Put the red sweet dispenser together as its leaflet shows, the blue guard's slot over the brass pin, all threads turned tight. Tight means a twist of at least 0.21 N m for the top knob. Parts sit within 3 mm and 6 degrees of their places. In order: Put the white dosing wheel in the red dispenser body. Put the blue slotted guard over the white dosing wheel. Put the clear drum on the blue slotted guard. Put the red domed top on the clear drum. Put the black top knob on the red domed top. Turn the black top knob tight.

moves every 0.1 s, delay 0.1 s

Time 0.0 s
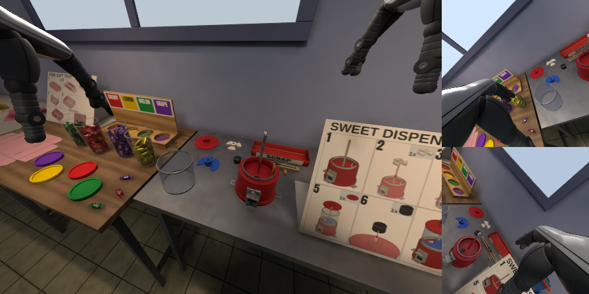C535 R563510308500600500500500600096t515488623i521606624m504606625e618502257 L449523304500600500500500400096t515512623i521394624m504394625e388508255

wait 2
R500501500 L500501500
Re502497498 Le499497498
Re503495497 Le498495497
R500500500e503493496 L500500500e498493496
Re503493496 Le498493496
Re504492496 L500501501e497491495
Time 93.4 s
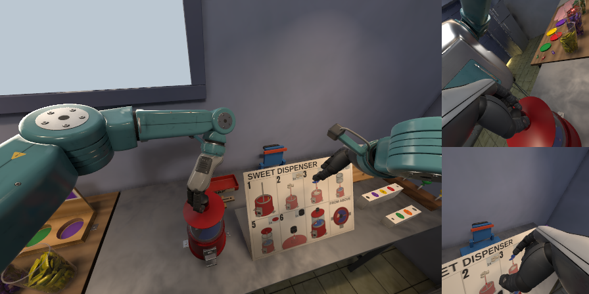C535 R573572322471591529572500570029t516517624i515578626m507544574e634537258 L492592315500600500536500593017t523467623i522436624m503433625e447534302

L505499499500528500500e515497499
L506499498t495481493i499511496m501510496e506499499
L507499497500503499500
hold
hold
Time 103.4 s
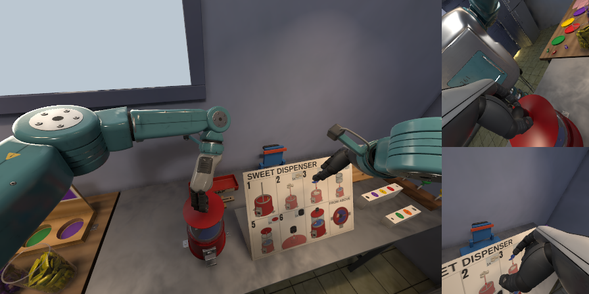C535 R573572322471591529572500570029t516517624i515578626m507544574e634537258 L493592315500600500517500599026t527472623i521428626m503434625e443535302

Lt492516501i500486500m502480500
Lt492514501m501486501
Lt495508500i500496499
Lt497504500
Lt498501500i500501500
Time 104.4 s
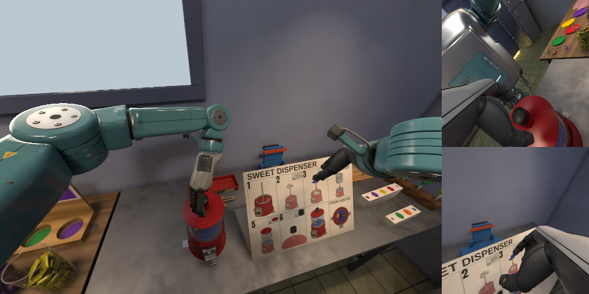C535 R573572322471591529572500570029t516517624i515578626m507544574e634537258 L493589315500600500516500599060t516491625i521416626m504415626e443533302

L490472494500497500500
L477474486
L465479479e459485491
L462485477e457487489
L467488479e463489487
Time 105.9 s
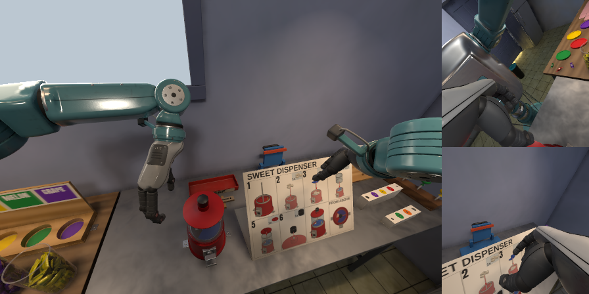C535 R573572322471591529572500570029t516517624i515578626m507544574e634537258 L473575302500600500513500599060t516491625i521416626m504415626e419523295

hold
hold
hold
hold
hold
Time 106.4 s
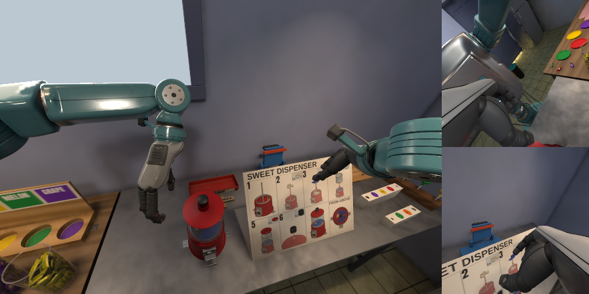C535 R573572322471591529572500570029t516517624i515578626m507544574e634537258 L473575302500600500513500599060t516491625i521416626m504415626e419523295

done
